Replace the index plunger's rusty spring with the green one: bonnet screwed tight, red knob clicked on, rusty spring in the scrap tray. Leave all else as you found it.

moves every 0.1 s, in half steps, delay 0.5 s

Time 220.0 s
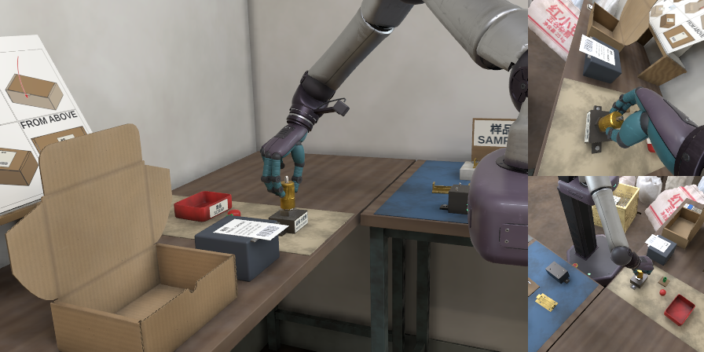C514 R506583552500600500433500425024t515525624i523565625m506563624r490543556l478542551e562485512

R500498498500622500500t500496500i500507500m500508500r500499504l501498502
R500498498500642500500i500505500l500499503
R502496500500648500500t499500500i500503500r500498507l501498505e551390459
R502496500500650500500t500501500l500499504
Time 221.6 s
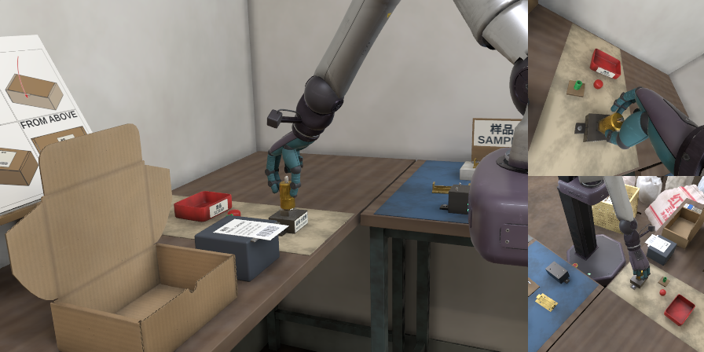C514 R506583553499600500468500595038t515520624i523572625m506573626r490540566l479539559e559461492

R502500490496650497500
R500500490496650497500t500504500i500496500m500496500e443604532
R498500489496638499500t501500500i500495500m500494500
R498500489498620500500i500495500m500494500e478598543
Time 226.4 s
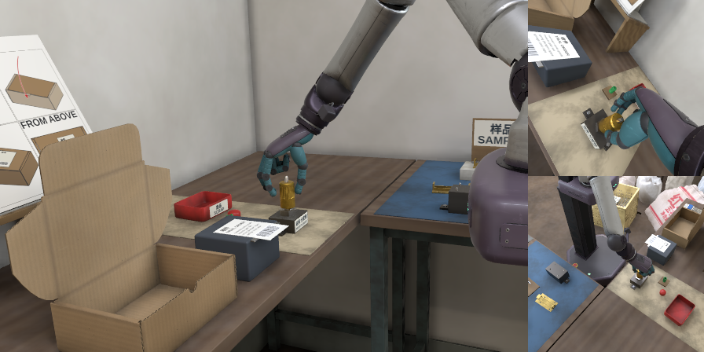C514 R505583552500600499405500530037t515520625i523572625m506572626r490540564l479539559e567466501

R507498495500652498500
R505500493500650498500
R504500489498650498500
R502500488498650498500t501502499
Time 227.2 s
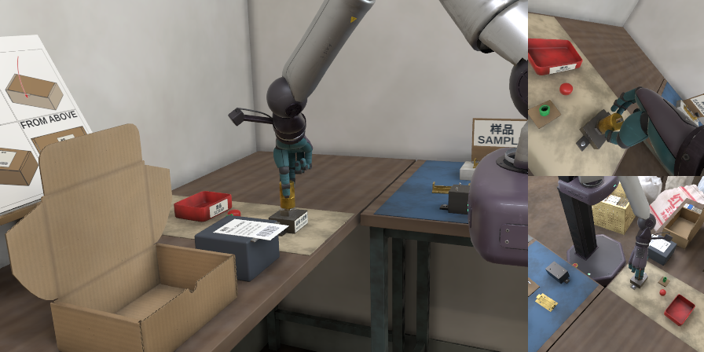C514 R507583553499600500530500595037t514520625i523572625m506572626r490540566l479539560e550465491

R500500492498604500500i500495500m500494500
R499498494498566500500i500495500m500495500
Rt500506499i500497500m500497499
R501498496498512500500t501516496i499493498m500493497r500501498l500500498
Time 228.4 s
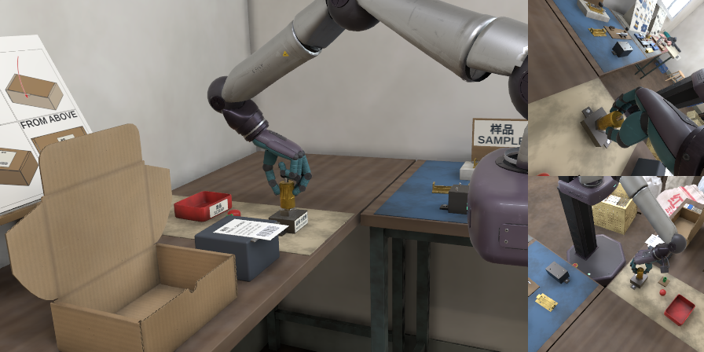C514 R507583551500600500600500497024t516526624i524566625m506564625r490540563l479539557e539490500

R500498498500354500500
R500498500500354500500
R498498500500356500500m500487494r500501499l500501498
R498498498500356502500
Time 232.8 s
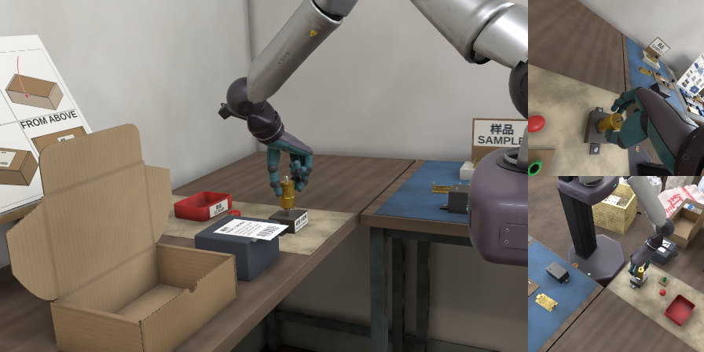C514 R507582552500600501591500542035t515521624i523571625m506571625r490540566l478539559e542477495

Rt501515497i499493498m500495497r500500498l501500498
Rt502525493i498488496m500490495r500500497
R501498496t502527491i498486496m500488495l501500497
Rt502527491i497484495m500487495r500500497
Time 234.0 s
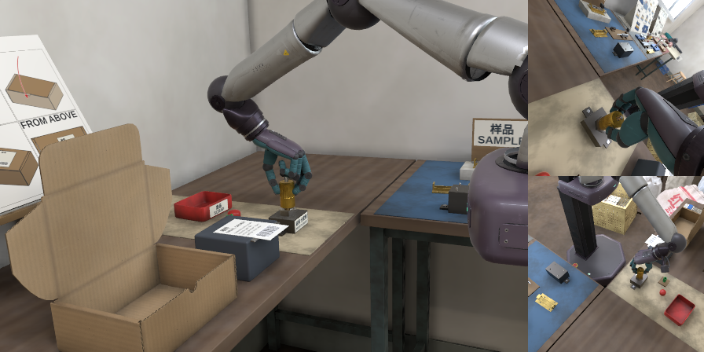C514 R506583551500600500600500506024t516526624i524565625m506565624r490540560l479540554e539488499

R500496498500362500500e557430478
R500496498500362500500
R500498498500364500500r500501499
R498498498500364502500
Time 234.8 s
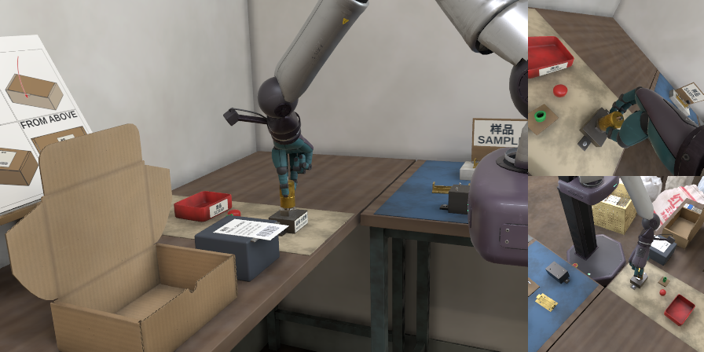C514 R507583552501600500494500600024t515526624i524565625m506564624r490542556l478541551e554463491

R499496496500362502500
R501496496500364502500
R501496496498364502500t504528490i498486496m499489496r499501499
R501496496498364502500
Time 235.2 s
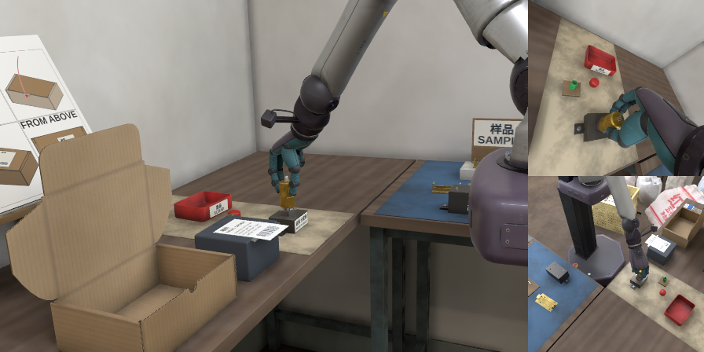C514 R506583552501600500433500574024t514526624i524564625m506564624r490542556l478541551e564461495

R501498496498364502500e476586552
R500498498500364502500
R500498498500364500500
R500496498498380500500
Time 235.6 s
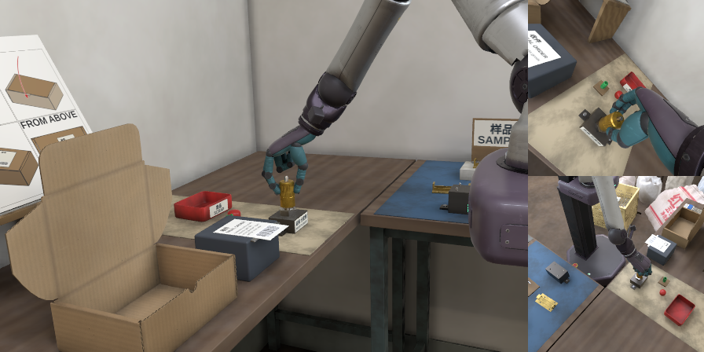C514 R506582552500600500400500506024t514525624i524564625m506564624r490542556l478541551e566467502

R500490498498420500500t504526491
R498484498498458500500
hold
hold
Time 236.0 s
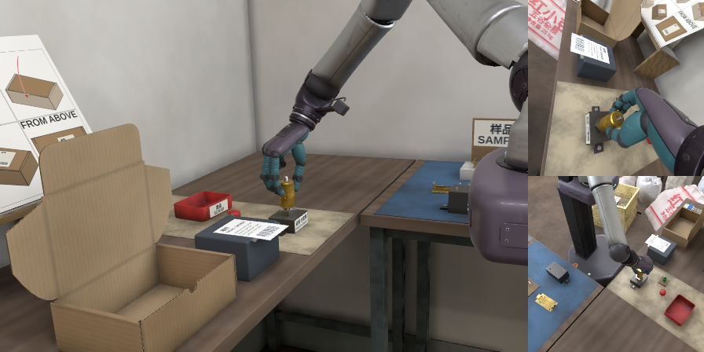C514 R506582552500600501425500434024t515526624i524565626m505564625r490543556l478541551e562481510

Rt503525492m501490496
R500496498
hold
hold
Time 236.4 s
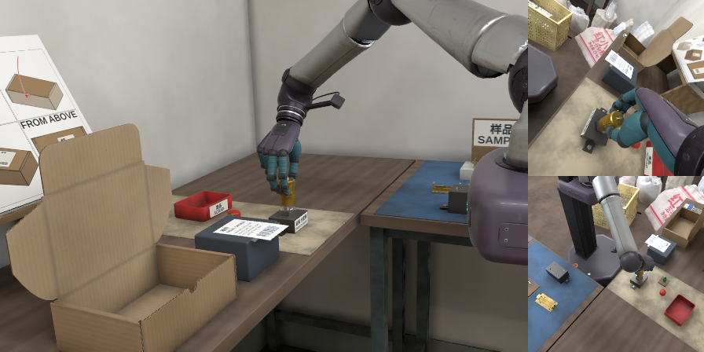C514 R506581551500600500452500412024t516526624i524565626m505564625r490543556l478541551e557489511

R500480498
R500460498t502524492i498486495
R500438498
R502426498
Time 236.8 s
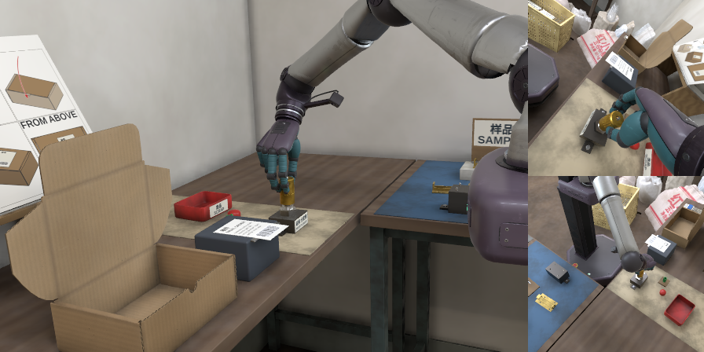C514 R506580551501600500453500412024t516526624i524565626m506564625r490543556l478541551e557489511

R503424496
R503430496
R503450496
hold
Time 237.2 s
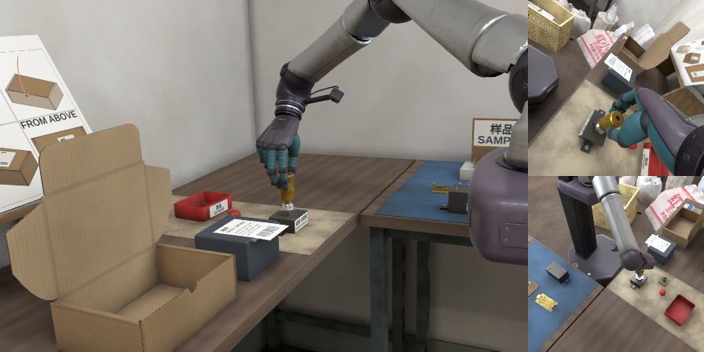C514 R506576551500600500452500412024t515526624i525565625m506564625r490543556l478541551e558487511

hold
Rt504524492
hold
hold
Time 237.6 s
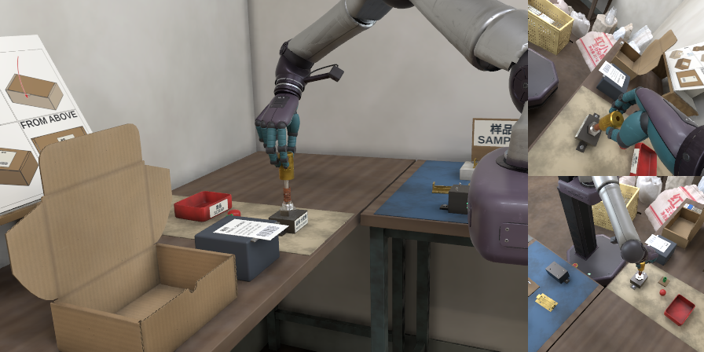C514 R506565551500600500452500412024t515526624i525565625m506564625r490543556l478541551e559481508

R489492484500514500500
R475492469500530500500
R459498449500554500500
R452512442502574500500e505428452
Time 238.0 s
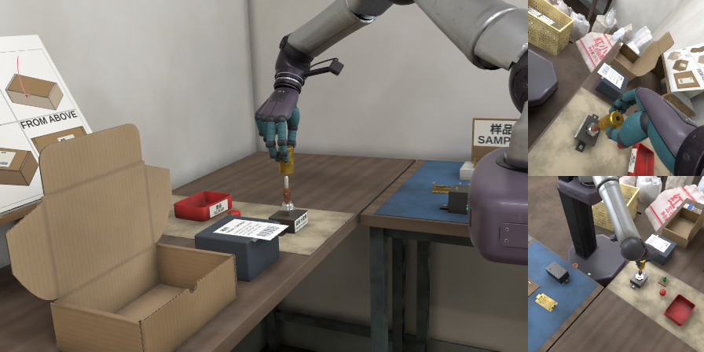C514 R506564551500600500452500412024t516526624i525565625m506564625r490543556l478541551e559481508

R455532445502588500500e505432450
R464550455502594500500e504444456
R473562462500596500500e503458464
R474568467500598502500e497468471
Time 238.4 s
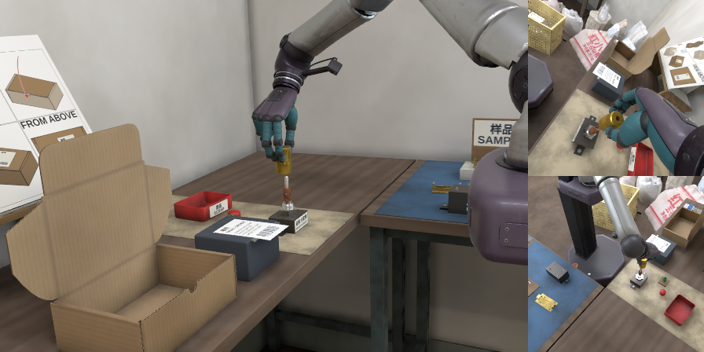C514 R502564547501600499437500423024t516526624i525565625m506564625r490543556l478541551e560476506

R476574467500598502500
R478580467502596500500
R481582472502580498500
R486582475502562498500
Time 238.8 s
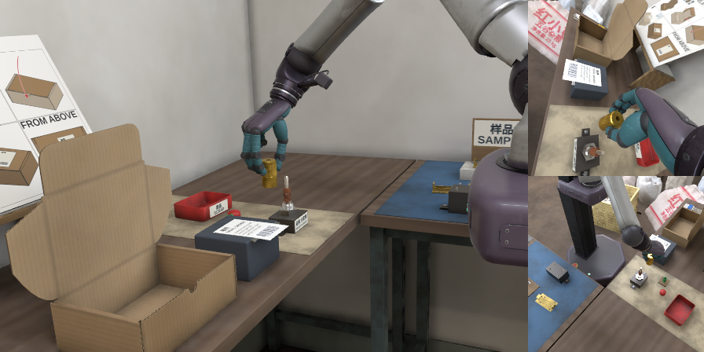C514 R496570540500600500409500458024t516526624i525565625m506564625r490543556l478541551e561466498

R493574482500538498500
R498560489t502518495i497490497m499493498
R501538496t501506499i499496499m500498499
Rt500499500i500501500m500501500
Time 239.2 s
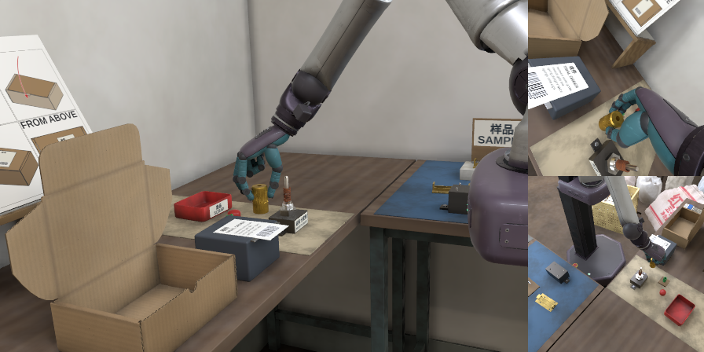C514 R491585534500600500401500513024t516526624i525565625m507564625r490543556l478541551e560464496

Rt500497500i501503500m501503500
Rt500496500i500505500m500505500
Rt500494500i499509500m500509500r500498504l500499504
Rt499496500i499506500m500507500r500499504l500499503
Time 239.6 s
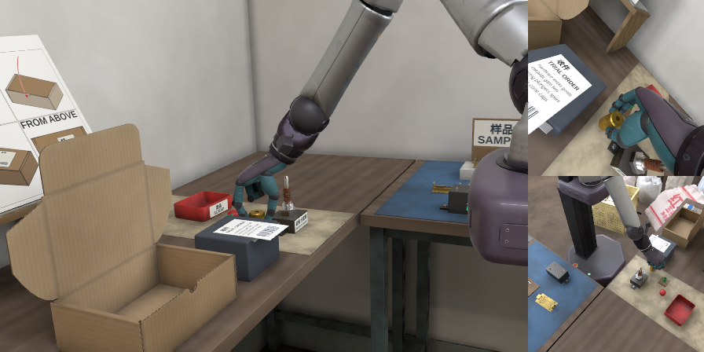C514 R490594533501600499403501526026t516525624i525565625m506565625r490543556l478541551e561470502

Rt499499500i499503500m500504500r500498507l501498506
Rl501499503
Rr500500504
Rt500501500r500500502l500500502
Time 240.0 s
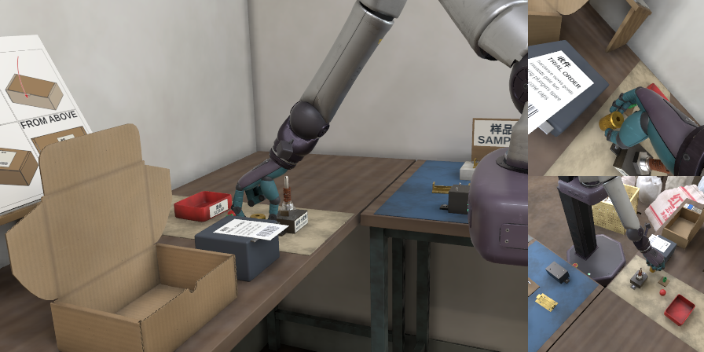C514 R490595533500600500403500525035t516520624i525571625m506570625r490542556l478541551e562471503

Rr500500502l501499502
Rl500500502
Rr500500502l500500502
Rl500500501
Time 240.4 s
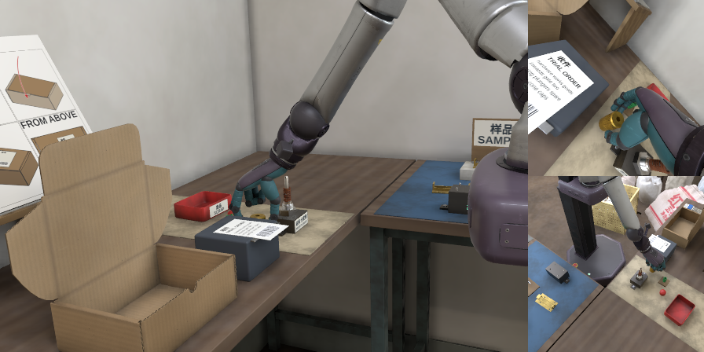C514 R490595533500600500403500525040t515520624i524574625m506574625r490541564l478539557e562471503

R500482498
R500456498
R504432501499516504500t500504500i500495500m500495500
R509426506496542509500
R514434511493564513500t500504500i500495500m500495500
R518446514493570513500t500504500i500496500m500495500e615504540
R520454514493570513500i500497500e608518543
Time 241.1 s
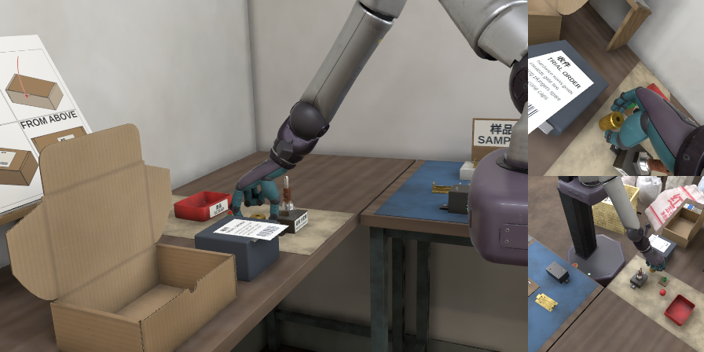C514 R490592533500600500403500525039t515520624i524574625m506574625r490541566l478539559e561469501

R519456516493574513500t500503500e585520532
R521458520493580517500t500503499i500497499m500498499r500500499
R524462523493586517500t500501500i500499500m500500501r500499500
R530466526492588519500t500503500i500498500m500498500
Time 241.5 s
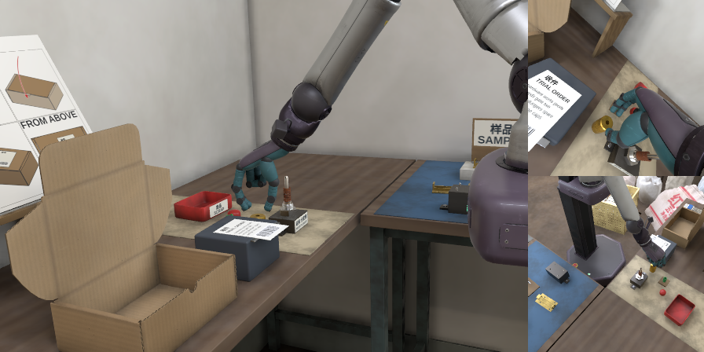C514 R491583534495600498412497547030t515524624i524569625m506569625r490541566l478539559e573464502

R531472528493590517500t500508498i499496499m500496499r500500498l501501498e498498500
R533476531493590517500t499500500i500501500m500501500r500501500l501500500e490500500
R536482533493592517500e484502501
R538486536493590517500r500500501e479506502
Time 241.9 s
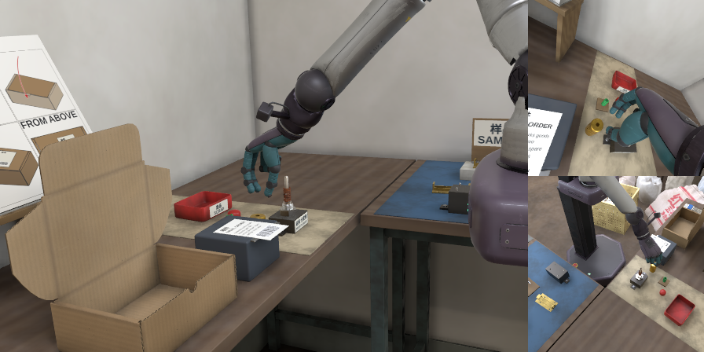C514 R494576537486599497440494580022t515528624i524565625m506565625r490541566l478539559e584467506

R541500540493584515500t500498501m500501500l500500501
R543516543493572513500
R536538535496550509500
R523558521497528506500
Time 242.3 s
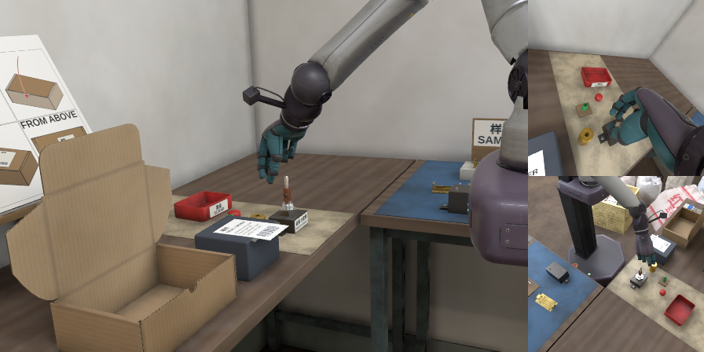C514 R498571542476597503487494599018t515531623i524564625m506564625r490540565l479539559e584467506

R511562506
R504558501t500504500i500497500m500497500
R502540498t500506500i500495500m500495500
Rm500495500
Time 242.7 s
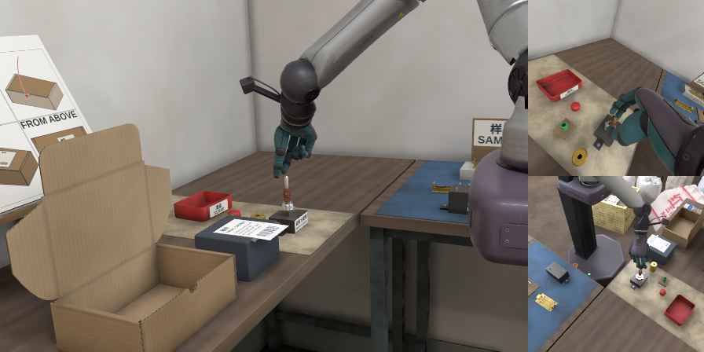C514 R505572550471595511532499595023t515528624i524566625m506566625r490540566l479539560e581469507

Rt500505500i500495500m500495500
Rt500505500i500495500m500495500
Rt500500499i500495500m500500499
Rt500499499m500501499
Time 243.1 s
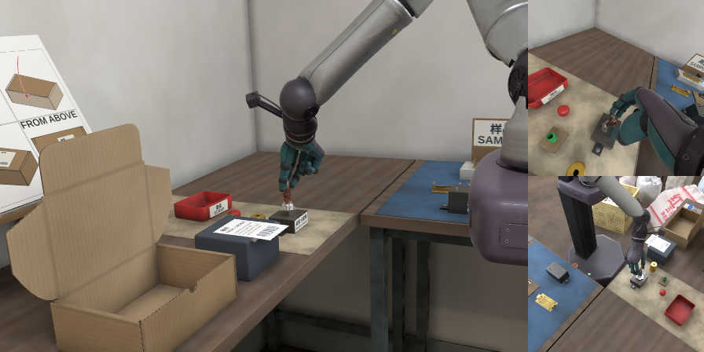C514 R506582551470595512540501592020t515530625i524564625m506564625r490540566l479539560e578475511

Rt501508498i499498499m500496499l500500499
Rt501514496i499497498m499493498r500500497l500500497
Rt501513497l501500497
Rt501512496i499495498r500500497
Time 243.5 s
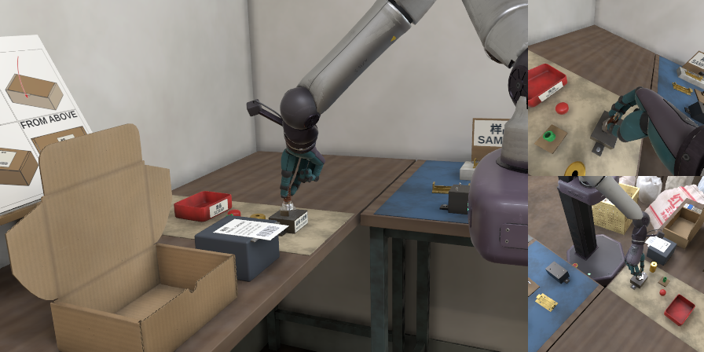C514 R507583551470595512540500592011t515533625i524558626m507560626r490540566l479539560e578476511

Rm500493497r500500497l501501497
hold
Rt500511497r500500497
Rr500501497l500500498
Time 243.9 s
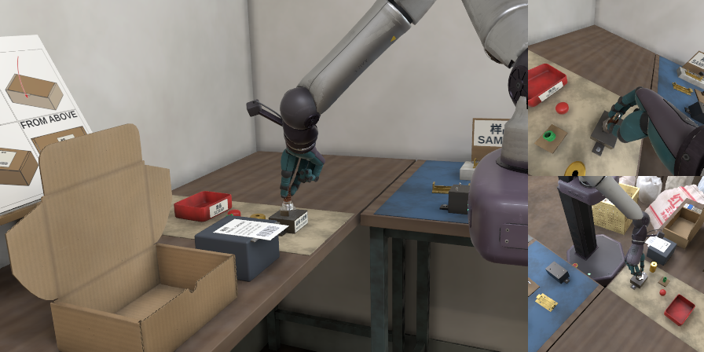C514 R507583551470595512540500592009t515535624i524558625m506560626r490540564l479539557e578476511

hold
Rr500501497l500500498
R500490498
R500466498e512484492
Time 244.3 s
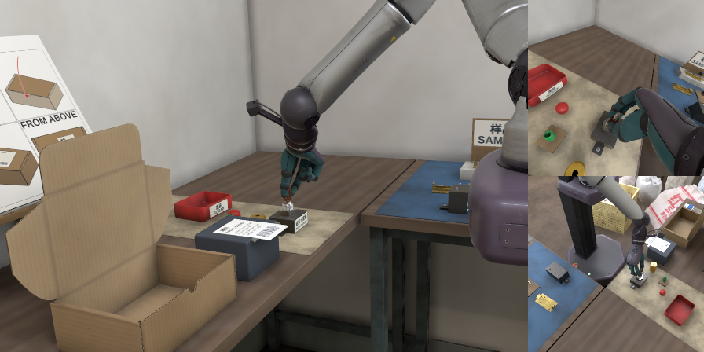C514 R507583551470595512540500592009t515535624i524558625m506560625r490540561l479540555e578476511

R500440498r500501499l500501499e520468481
R502416498e526454472
R491412506e519456473
R465426524502498500500i499496499r499501499l500501499
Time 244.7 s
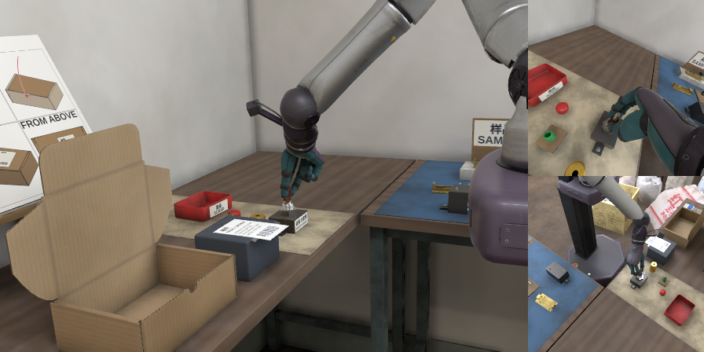C514 R507583551470595512540500592009t515535624i524558625m506560625r490541558l479540553e578475511

R433450544502496502500
R405474561501494504500
R391490573501494506500
R386506576503492507500t500512496i499495498m500492496
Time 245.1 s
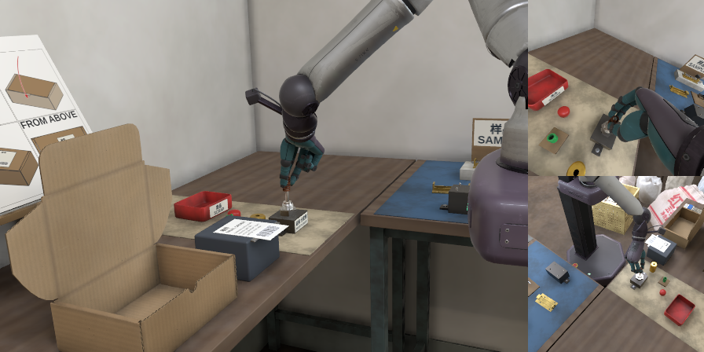C514 R506574551470595513540500592009t515535624i524557625m506560625r490542557l478541551e581469507

R386520578505492507500t500513496
R386534576505492507500t501515495i499494498m500491496
R388546575505492507500t501516495
R391554571503494507500m499490496
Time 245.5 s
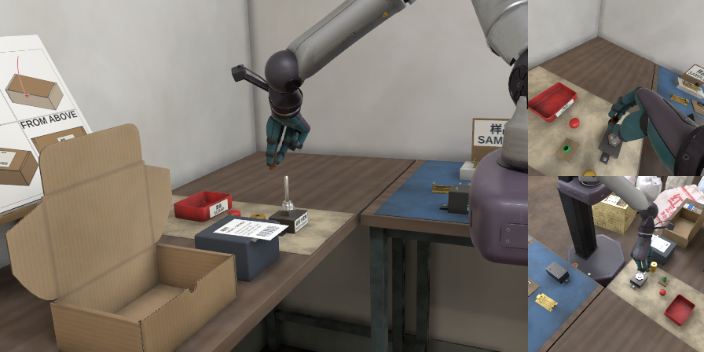C514 R495566559469594512538501593009t515535624i524558625m506560625r489543556l478542551e575473509

R402558565503494507500
R421562552
R444562538
R465556522504498503500
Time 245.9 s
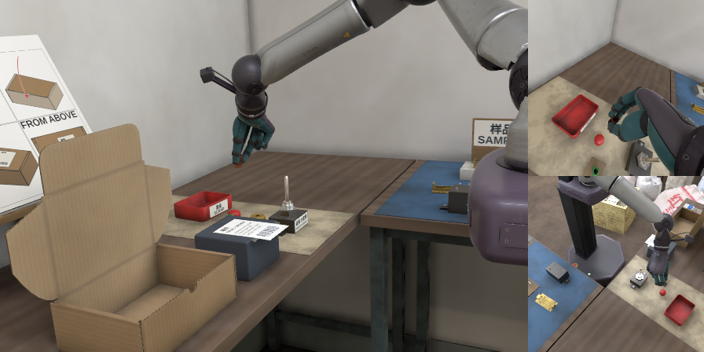C514 R476570572465593512533501594008t515535624i524557625m507560625r489543556l478542551e561487512

R484542511
R495524505t500513495
Rt500510497i499496499m500492497
Rm500492496
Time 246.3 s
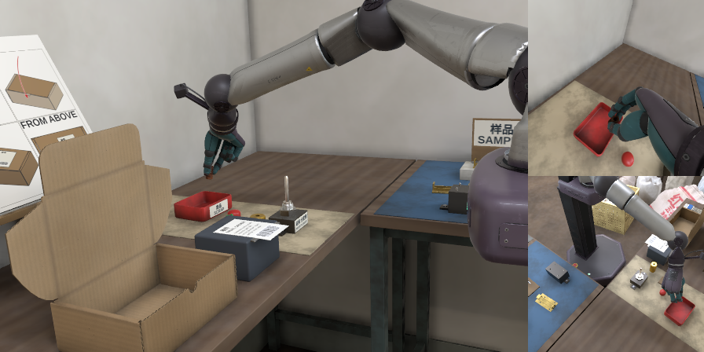C514 R459580582462592511530501595008t515536624i524557625m506560625r489543556l478542551e548505511

hold
hold
R502514498
R502528498
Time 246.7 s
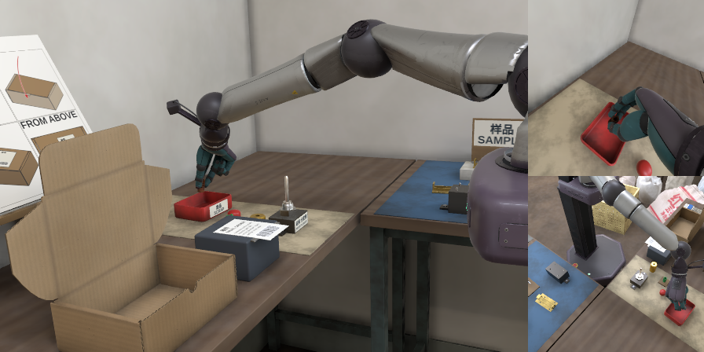C514 R457586584461591512530500595008t515535624i524557625m506560625r489543556l478542551e545511510

R502544498
R502546498
R502544498
R502534498t500509497i499498499m499494497
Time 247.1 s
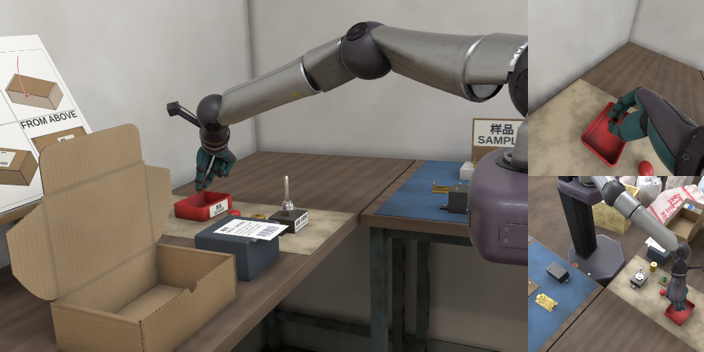C514 R457586584461591512530500595009t515535625i524557625m507559625r489543556l478542551e545511510

R503522496t500503499i500499500m500498499
Rt500499500i500501500m500501500
Rt500497500i500503500m500503500
R500500498t500495500i500505500m500505500
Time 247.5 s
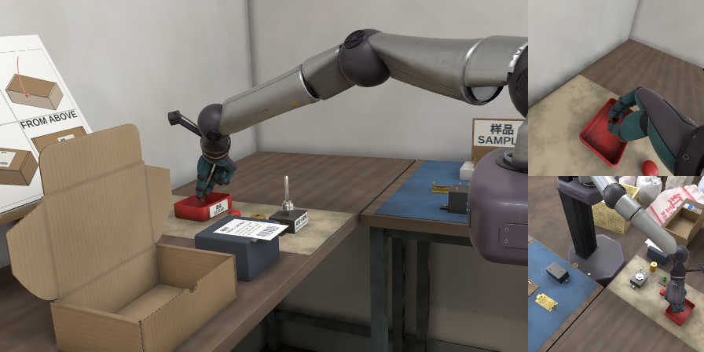C514 R457593584461591512530500595009t515535625i524557625m507559625r489543556l478542551e544516510

Rt500493500i500509500m500507500r500500503l500499504
Rt500496500i500506500m500504500r500499504l500499503
Rm500501500r500498507l501498506
Rr500499504l501499502
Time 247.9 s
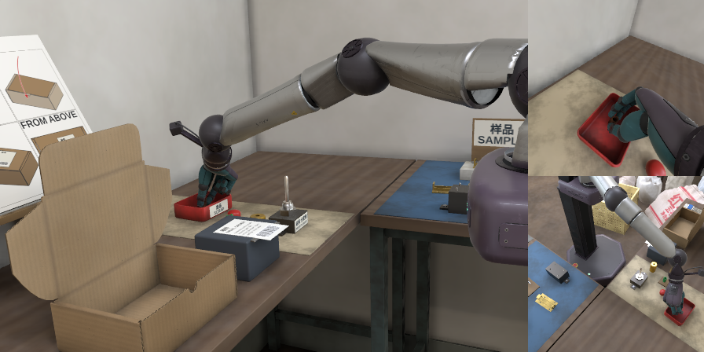C514 R457597584461591512530500595011t515533625i524558625m507561625r489543556l478542551e543518510

Rr500501503l501498503
R502498498r500500502l501499503
hold
Rr500500502
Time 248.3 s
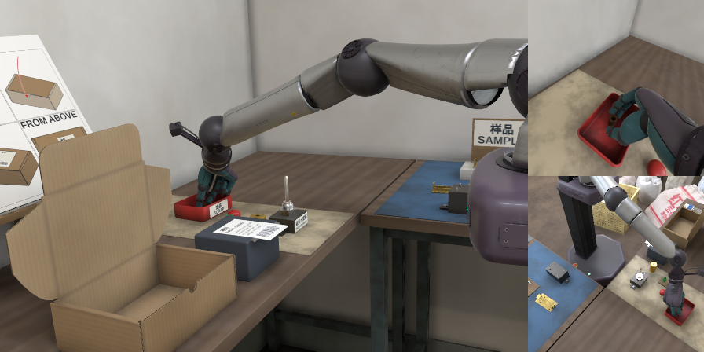C514 R457597584461591512530500595024t515527625i524566625m506567625r490542559l478541554e543518510

Rr500500501
Rr500499501
R502482498
R500454498r500499501
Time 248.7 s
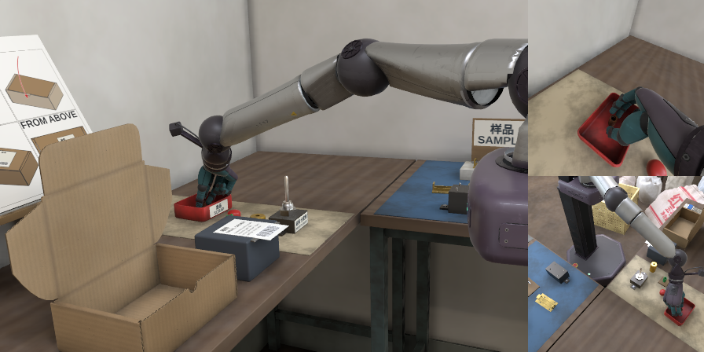C514 R457597584461591512530500595024t515527625i524566625m506566625r490541565l479539559e543518510

R507432485500502500500
R515424462
R529436434498506498500e539414509
R540454408499508496500e542412506
R547474389497510495500
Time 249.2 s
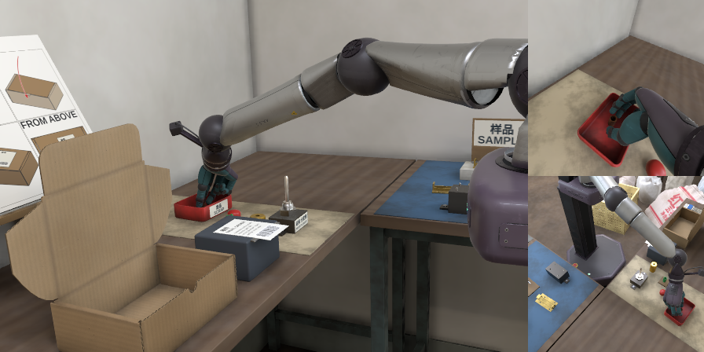C514 R457595584461591512530500595024t515527625i524566625m506566625r490540566l479539559e543517510

R551486379497510493500
R551496379497510493500
R549502383499508496500
R544508396499506496500
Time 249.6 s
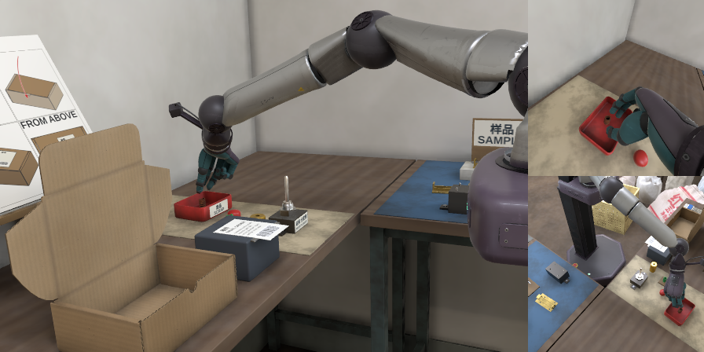C514 R460584576462592513532500595024t515527625i524566625m506566625r490540566l479539559e549503512

R539516414498506498500
R528524438498504498500
R517528463
R507524483
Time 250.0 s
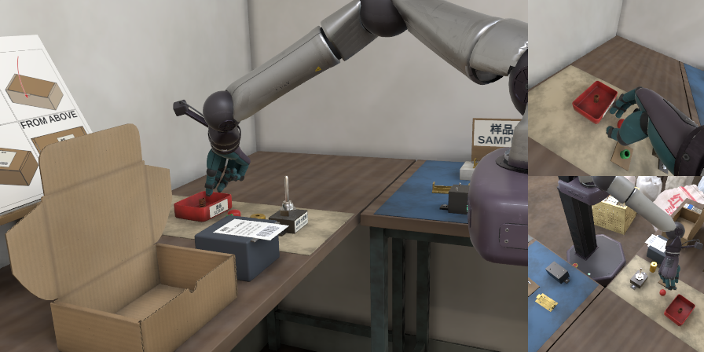C514 R468583557465593514537500593024t515527625i524566625m506566625r490540566l479539559e553491510

R503516493
hold
hold
hold
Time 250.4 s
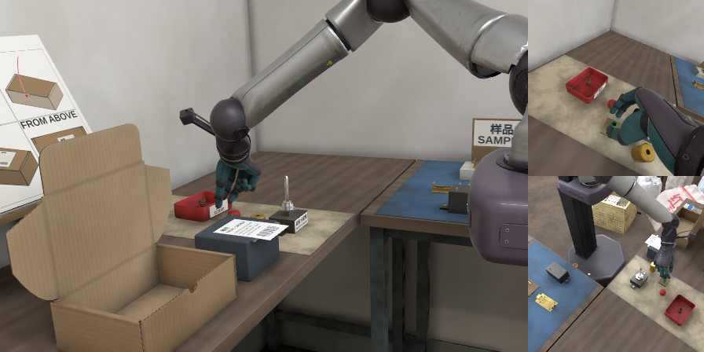C514 R473586546467593514540500592024t515527625i524566625m506566625r490540566l479539559e554488509

R508514510t500502500
R513528519i500499500m500499500
R512540521t500501500
R510540512
